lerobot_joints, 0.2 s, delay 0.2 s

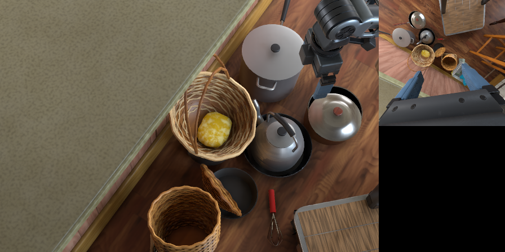R joints 118 102 -54 116 119 -115 8, 466 -347 1041, 0 0 -100, 0 100 0, 94. Torso joints 112. Camera 899 264 2257, -10 -40 -91, -98 20 2
{"j1.pos": 118.4, "j2.pos": 102.1, "j3.pos": -54.2, "j4.pos": 116.1, "j5.pos": 119.1, "j6.pos": -114.9, "j7.pos": 8.2, "grip.pos": 100, "t1.pos": 111.7}

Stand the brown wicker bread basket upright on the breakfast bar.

{"j1.pos": 118.4, "j2.pos": 102.4, "j3.pos": -54.0, "j4.pos": 115.7, "j5.pos": 119.3, "j6.pos": -115.1, "j7.pos": 8.0, "grip.pos": 100, "t1.pos": 68.1}
